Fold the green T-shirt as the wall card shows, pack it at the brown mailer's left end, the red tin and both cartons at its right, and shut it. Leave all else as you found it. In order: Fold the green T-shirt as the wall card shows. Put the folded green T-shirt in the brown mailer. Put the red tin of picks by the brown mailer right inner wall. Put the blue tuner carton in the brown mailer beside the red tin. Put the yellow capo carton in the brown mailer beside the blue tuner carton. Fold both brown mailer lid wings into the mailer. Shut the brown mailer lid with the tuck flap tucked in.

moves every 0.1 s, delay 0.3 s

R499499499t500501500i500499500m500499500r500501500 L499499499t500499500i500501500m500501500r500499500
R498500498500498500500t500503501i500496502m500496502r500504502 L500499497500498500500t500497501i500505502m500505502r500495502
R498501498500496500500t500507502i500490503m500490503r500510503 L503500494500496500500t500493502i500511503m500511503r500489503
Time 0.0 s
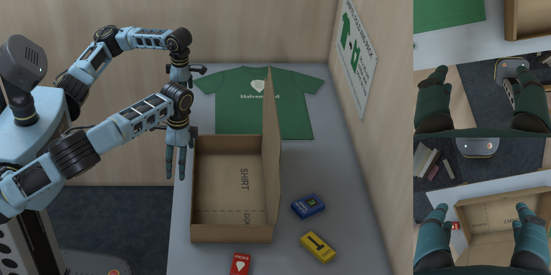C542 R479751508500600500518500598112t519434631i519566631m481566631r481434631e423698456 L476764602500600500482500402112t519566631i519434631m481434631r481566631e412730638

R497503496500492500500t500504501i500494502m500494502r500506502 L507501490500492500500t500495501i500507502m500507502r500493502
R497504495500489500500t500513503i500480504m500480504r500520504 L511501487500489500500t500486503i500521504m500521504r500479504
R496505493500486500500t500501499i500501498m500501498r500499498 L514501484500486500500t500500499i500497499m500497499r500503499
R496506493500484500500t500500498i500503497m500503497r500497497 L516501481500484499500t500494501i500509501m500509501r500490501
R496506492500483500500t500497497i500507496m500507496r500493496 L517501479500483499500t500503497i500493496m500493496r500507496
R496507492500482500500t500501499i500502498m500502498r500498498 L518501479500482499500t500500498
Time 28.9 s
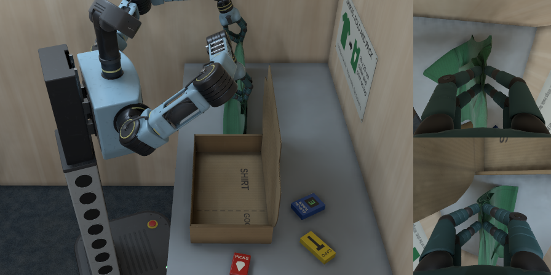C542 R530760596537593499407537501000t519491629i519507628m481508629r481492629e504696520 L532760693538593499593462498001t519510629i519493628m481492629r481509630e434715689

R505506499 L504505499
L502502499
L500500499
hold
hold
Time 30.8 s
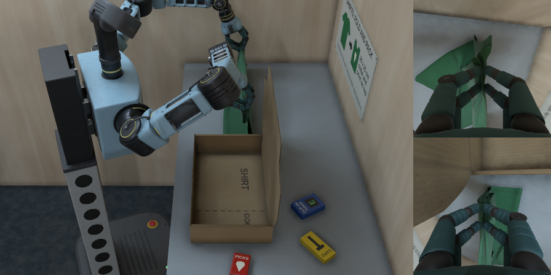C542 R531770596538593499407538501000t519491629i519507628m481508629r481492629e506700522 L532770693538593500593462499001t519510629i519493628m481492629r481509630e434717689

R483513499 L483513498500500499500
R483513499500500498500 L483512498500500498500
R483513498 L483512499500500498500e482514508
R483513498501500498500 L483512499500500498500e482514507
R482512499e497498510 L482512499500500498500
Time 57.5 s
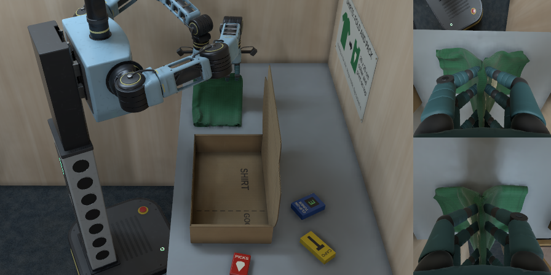C542 R523776648501600499499500400003t518489628i519508628m481510629r481490629e505711574 L494776649500600500501500600003t518511628i519492628m481490628r481511628e439701698

R499478499 L500477499
R499477499 L499477500
R499477499 L499477499
R499477499 L499477499
R499477499 L500477499
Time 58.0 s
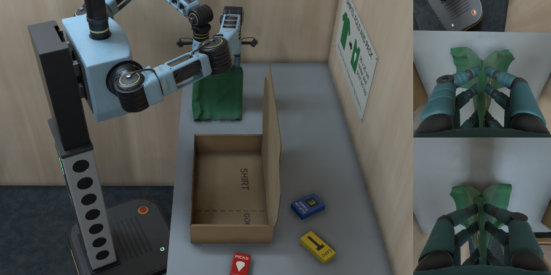C542 R523767648501600499499499400003t518489628i519508628m481510629r481490629e505707574 L494766649500600500501500600003t518511628i519492628m481490628r481511628e437696698

R499477499 L500477500
R499477499 L500477500
R499477499 L499477499
R499477499 L499477499
R500477499 L499477499
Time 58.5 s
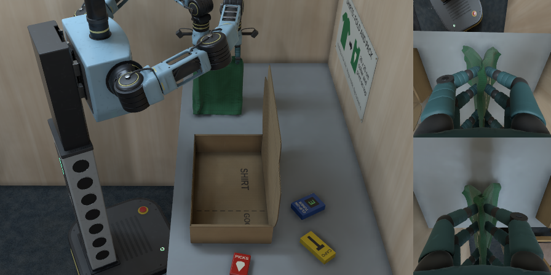C542 R523756648501600500499500400003t518489628i519508628m481509629r481490629e504702574 L494756649500600500501500600003t518511628i519492628m481490628r481511628e435692697

R499478499 L500479499
R499480499 L500481499
R499483499 L500484499
R499487499 L499487499
R499492499
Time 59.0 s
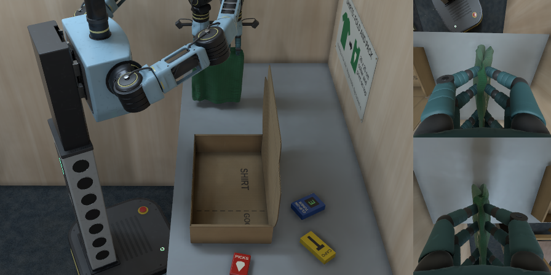C542 R523747649500600499499499400003t518489628i519508628m481509629r481490629e502698575 L494747649500600500501500600003t518511628i519492628m481490628r481511628e434689697

L499496499
hold
hold
hold
hold
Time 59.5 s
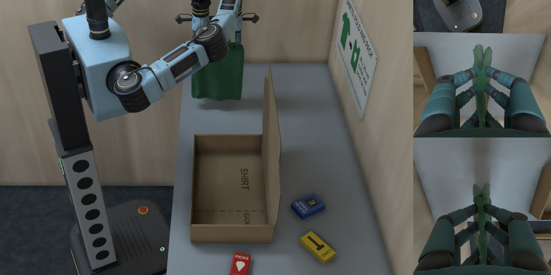C542 R523744649500600499499499400003t518489628i519508628m481509629r481490629e501697575 L494744649500600500501500600003t518511628i519492628m481490628r481511628e434688696

hold
hold
hold
hold
hold
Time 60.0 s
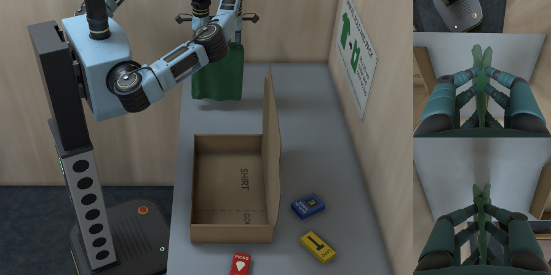C542 R523744649500600499499499400003t518489628i519508628m481509629r481490629e501697575 L494744649500600500501500600003t518511628i519492628m481490628r481511628e434688696

hold
hold
R499496500501499500500 L499496500
R499492501502499499500 L499492500500499500500
R498485503503498498500 L499485502500498500500
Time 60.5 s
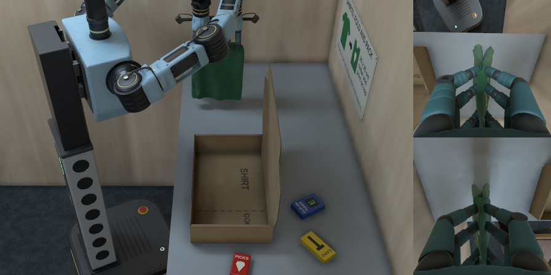C542 R523744649500600499499499400003t518489628i519508628m481509629r481490629e501697575 L494744649500600500501500600003t518511628i519492628m481490628r481511628e434688696

R498481504504497497500 L498480502500497500500
R497478505505497497500 L498477503500497500500
R497477506506497497500 L498477503500497500500
R497476506506497497500 L498477504500497500500
R498476506506497496500 L498477503500497500500
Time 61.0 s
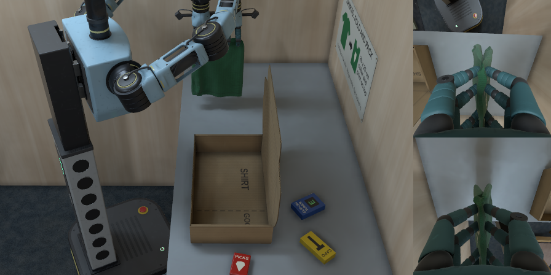C542 R523739650503600503501503400003t518489628i519508628m481509629r481490629e501695575 L494739650500600500499500600003t518511628i519492628m481490628r481511628e433687696

R498477506505497496500i500473483 L498477503500496500500
R498477506505497497500r500530481 L498477503
R498481505504497498500 L498480503501497500500t501482491
R498485503504498498500 L499485502
L499491500
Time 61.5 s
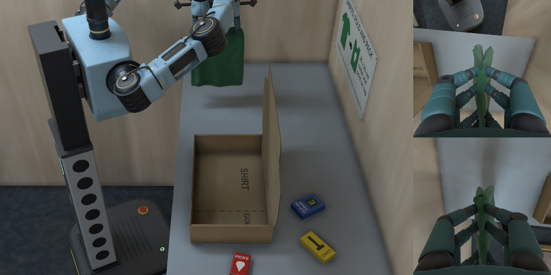C542 R522729653508599511506510401003t518489628i519508628m481509629r481490629e500691574 L494729652500600500494500600003t518511628i519492628m481490629r481511628e431684696

L500496499500499500500
R499499499
R499499499500499500500 L499499499
hold
hold
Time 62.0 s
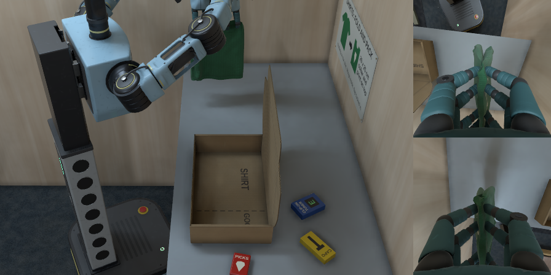C542 R522725655509598515508514401003t518489628i519508628m481509629r481490629e499689574 L493725653500600500492500600003t518510628i519492628m481490628r481510628e431682695

hold
hold
B498494499
B494485497
B488473495
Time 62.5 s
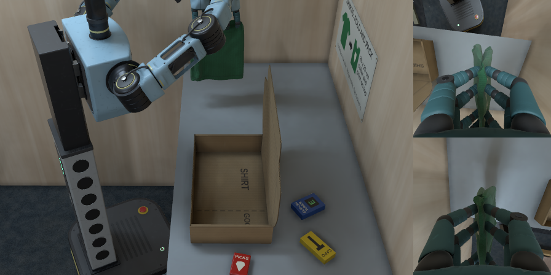C542 R522725655509598515509514401003t518489628i519508628m481509629r481490629e499689575 L493725653500600500491500600003t518510628i519492628m481490628r481510628e431682695

B483462492
B480453491
B477446489
B475441488
B473438488
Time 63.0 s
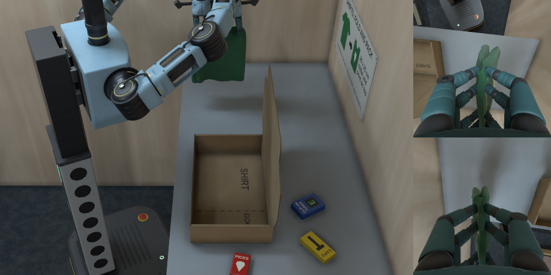C542 R523725640509599514507514401003t518489628i519508628m481509629r481490629e499689562 L495725638500600500493500600003t518510628i519492628m481490628r481510628e433681684

B473437488
B473438488
B474441488
B477447489
L499500501 B481454491
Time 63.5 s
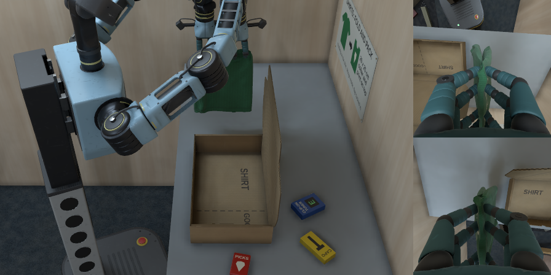C542 R526725601510598514503514401003t518489628i519508628m481509629r481490629e499689526 L498725600500600500497500600003t518510628i519492628m481490628r481510628e437682650

B485464493
B489474495
B493485497
hold
hold
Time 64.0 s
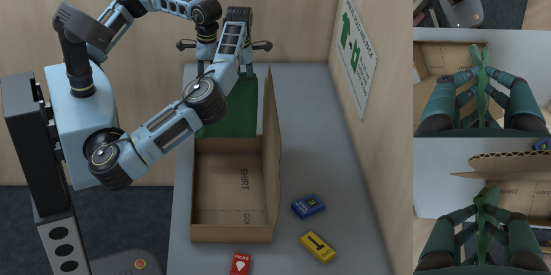C542 R528725570510598514500515401003t518489628i519508628m481509629r481490629e497689494 L499724570500600500501500600003t519510628i519492628m481490628r481511628e441682620

hold
hold
hold
hold
hold
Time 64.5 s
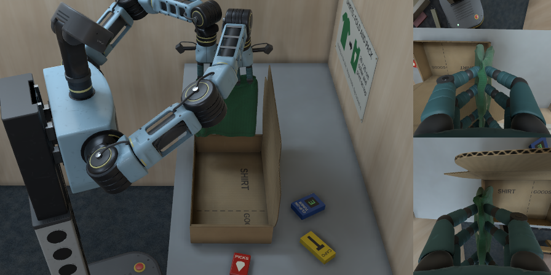C542 R527725568510599514500514401003t518489628i519508628m481509629r481490629e497689490 L499725569500600500501500600003t519510628i519492628m481490628r481510628e441682616

hold
hold
hold
hold
hold
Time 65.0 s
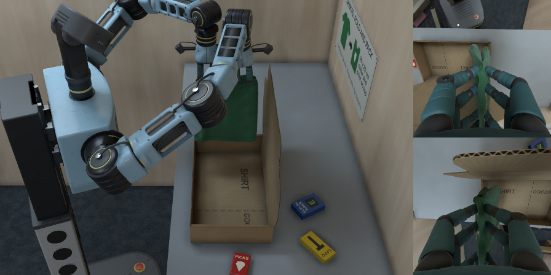C542 R527725568510598514500514401003t518489628i519508628m481509629r481490629e497689490 L499725568500600500501500600003t519510628i519492628m481490628r481510628e441682616

hold
hold
hold
hold
hold
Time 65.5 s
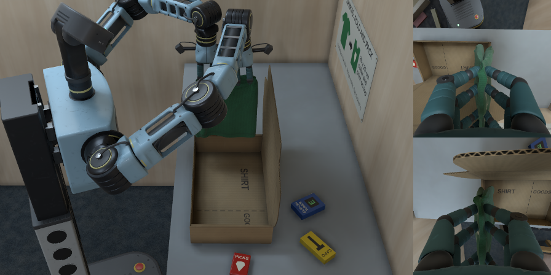C542 R527725568510598514500514401003t518489628i519508628m481509629r481490629e497689490 L499725568500600500501500600003t519510628i519492628m481490628r481510628e441682616

hold
hold
hold
hold
hold
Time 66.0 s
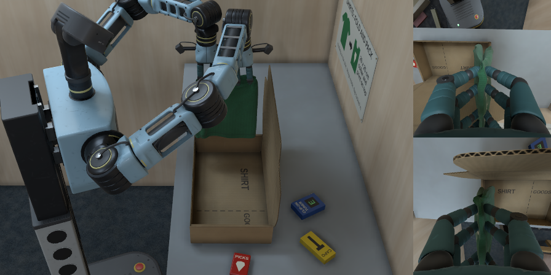C542 R527725568510598514500514401003t518489628i519508628m481509629r481490629e497689490 L499725568500600500501500600003t519510628i519492628m481490628r481510628e441682616

hold
hold
hold
hold
hold
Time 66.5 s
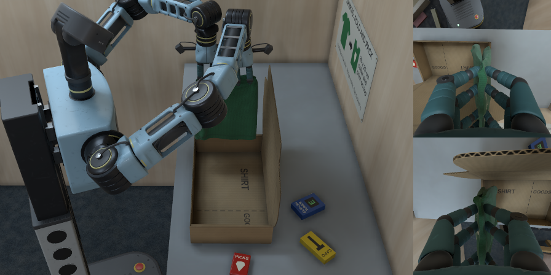C542 R527725568510598514500514401003t518489628i519508628m481509629r481490629e497689490 L499725568500600500501500600003t519510628i519492628m481490628r481511628e441682616

hold
hold
hold
hold
R500501497502500499500 L500501497
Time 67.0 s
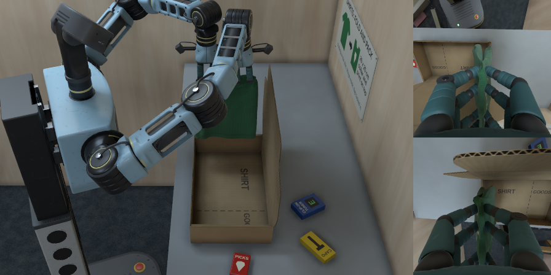C542 R527725568510598514500514401003t518489628i519508628m481509629r481490629e497689490 L499725568500600500501500600003t519510628i519492628m481490628r481510628e441682616

R501503495503501498500 L501503496
R502506493505501496500 L503506493
R503508491507501495500 L503507492
R502510492509501494500 L503510492
R501511493509501494500 L502511494
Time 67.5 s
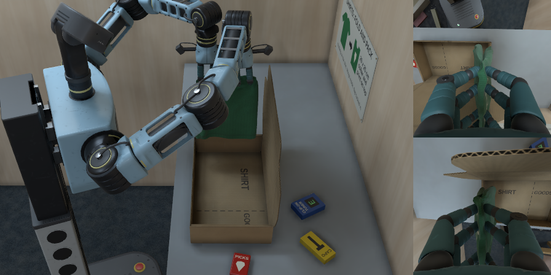C542 R528725567512598516499516401003t518489628i519508628m481509629r481490629e497689488 L499725568500600500501500600003t519510628i519492628m481490628r481510628e441682616

R500513495508502494500 L501513495
R499514496506502495500i500473483 L500514497
R498515497506501496500 L499515498
R498515498505501496500 L499516499
R498516498505501496500 L499516499
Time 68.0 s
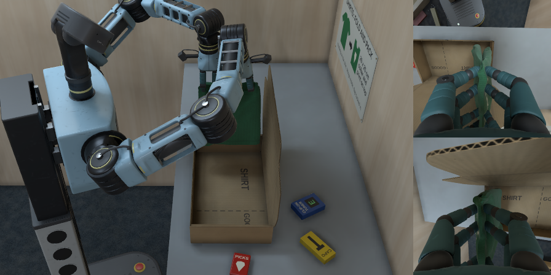C542 R529730565521594526499527404003t518489629i519508628m481509629r481490629e502690477 L501730565500600500501500600003t519510628i519492628m481490628r481511628e443683615

R498516498505501497500 L499515499
R499515499505501497500 L499514499
R499513500 L499513500
R499513502503500499500t501520490 L499513502
R499513504 L499512505
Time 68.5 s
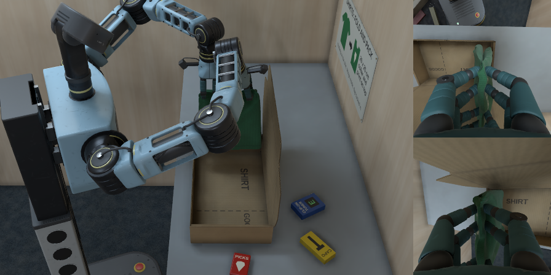C542 R529737565526591533500534406003t518489629i519508628m481509629r481490629e504692471 L501737565500600500501500600003t519510628i519492628m481490628r481511628e444685616

R499512507502500500500 L499512508
R499511509 L499511510
R499510510 L498511511
R498510510502500500500 L498509510
R498508509 L499507509
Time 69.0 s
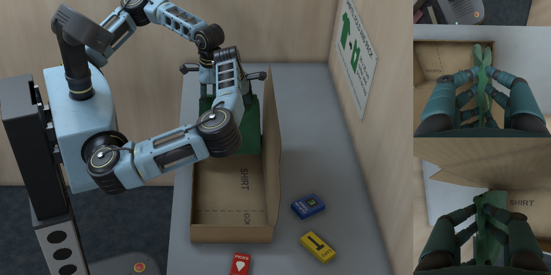C542 R529743567528589536500537407003t518489629i519508628m481509629r481490629e505696471 L501743567500600500501500600003t519510628i519492628m481490628r481511628e444688618

R499505507 L499505507
L499503504
R499501502
R499500500
hold
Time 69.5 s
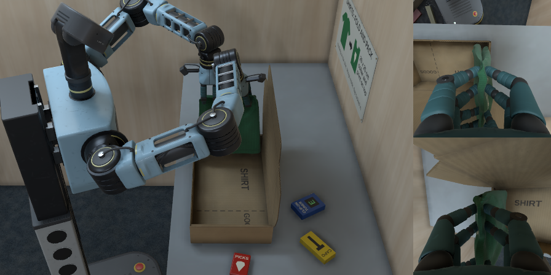C542 R529746571527589537500539408003t518489629i519508628m481509629r481490629e505697473 L501746571500600500501500600003t519510628i519492628m481490628r481511628e442690620

hold
hold
hold
hold
hold
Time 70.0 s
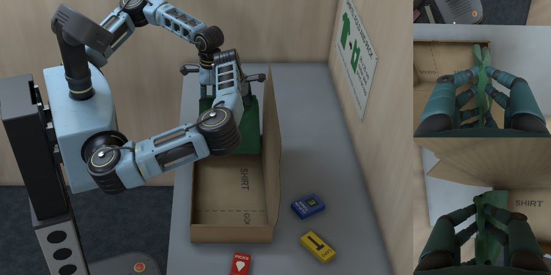C542 R529746571527589537500539408003t518489629i519508628m481509629r481490629e505697474 L501746571500600500501500600003t519510628i519492628m481490628r481511628e442690620

hold
hold
hold
hold
R499502501 L499502501
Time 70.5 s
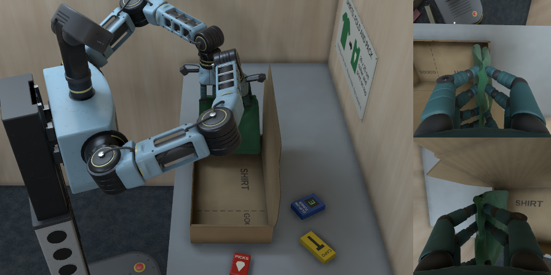C542 R529746571527589537500539408003t518489629i519508628m481509629r481490629e505697474 L501746571500600500501500600003t519510628i519492628m481490628r481511628e442690620

R499505503 L499505503
R499509504500501499500 L498509504
R499511504 L498512505
R498514503 L498514503
R498515500501500500500 L498515500
R498516495 L498516495
R499516491 L498516491
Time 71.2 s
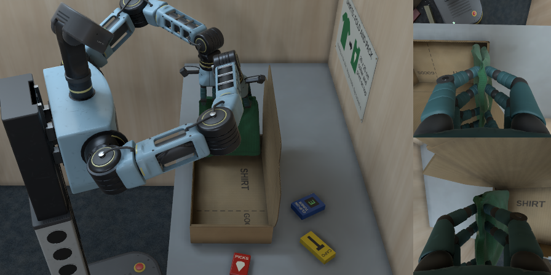C542 R529749572528589537499539408003t518489629i519508628m481509629r481490629e505698476 L501749573500600500501500600003t519510628i519492628m481490628r481511628e442691621

R499515488 L499515488
R499514486 L499514486501500499500
R499513486501500500500 L499512486
R499512485 L499512485
R499511485 L499511485501500500500
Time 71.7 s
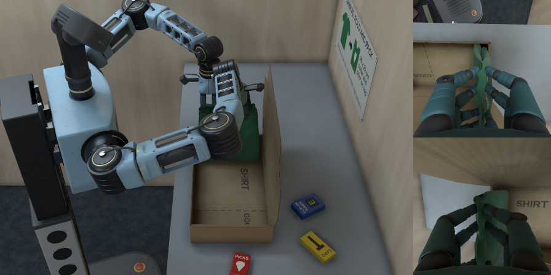C542 R528756571528588538499539408003t518489629i519508628m481509629r481490629e506701474 L500756571500600500501500600003t519510628i519492628m481490628r481511628e443694621

R499511484501501500500 L499511484
R499511484 L499511484501500500500
R500511483501500500500e502503485 L499511484501500500500
R500511483501500500500e501501484 L499511483
R499511483501500500500e501502484 L499510483501500500500e511500488
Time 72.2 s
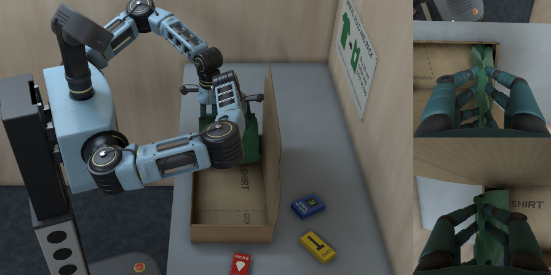C542 R528761565528588539499540409003t518489629i519508628m481509629r481490629e508703468 L500761565500600501501499600003t519510628i519492628m481490628r481511628e447695618

R499511484502500500500 L499511484501500500500
R499511484 L499510485
R499511485 L499511485501500500500
R499512485501500500500 L499512485
R499512485 L499512485501500500500
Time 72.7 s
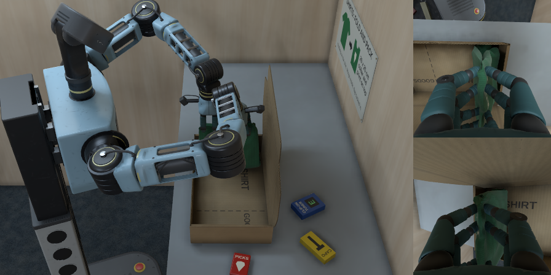C542 R528766558528587541499542409003t518489629i519508628m481509629r481490629e508705459 L500766558500600503501497600003t519510628i519492628m481491628r481511628e452695613

R499512485501500500500 L499512485501500499500
R499512485502500500500 L499511485501500499500
R499512485 L499511485501500499500
R499512485 L499512485501500500500
R499512486501500500500 L499512485501500500500
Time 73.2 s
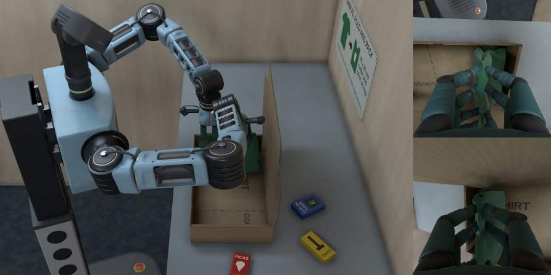C542 R528771552528586542499544410003t518489629i519508628m481509629r481490629e508707453 L500771552500600505501495600003t519511628i519492628m481491628r481511628e456697608

R499512486501500500500 L499512486501500500500
R499512485502500500500 L499512486501500500500
R499512485 L499512486501500500500
R499512485502500500500 L499512485
R499512486 L499511485501500499500
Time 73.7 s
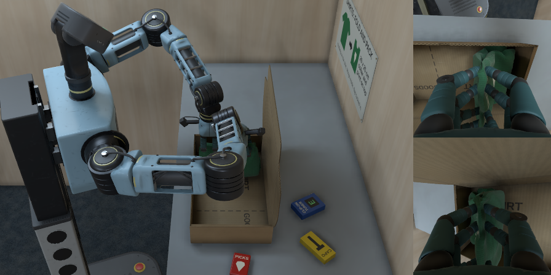C542 R528777545528585544499546411003t518489629i519508628m481509629r481490629e507710447 L500777546500600507501493600003t519511628i519492628m481491628r481511628e460699602

R499512486 L499511485
R499511485501501500500r500531480 L499511486501500500500
R499511485502500500500 L499512486501500500500
R499511485 L499512486502500500500
R499512485502500500500 L498512485
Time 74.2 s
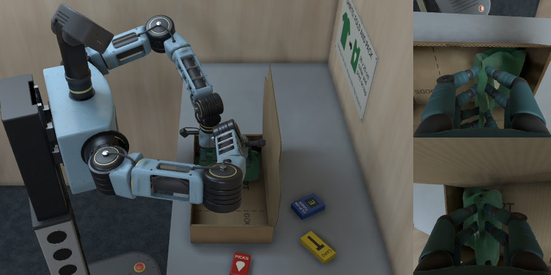C542 R528781540528584545500548412003t518489629i519508628m481509629r481490629e506712442 L500781540500600508500492600003t519511628i519492628m481491628r481511628e463701598

R499511486 L498511485
R499512485502500500500e495502489 L498511485501500500500
R499511486e496502488 L499511485
R499511485502500500500 L499511485502500499500r500470482
R499511485 L499510485
